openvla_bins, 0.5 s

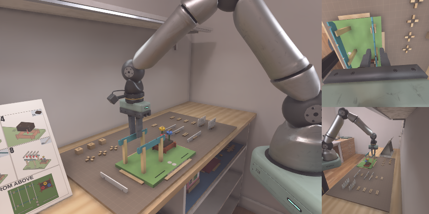R -91 95 704, 0 96 28, -78 -17 60, 22. Base. Camera 1202, 0 -96 -27

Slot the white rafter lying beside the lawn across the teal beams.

122 114 105 127 174 142 52 128 128 128
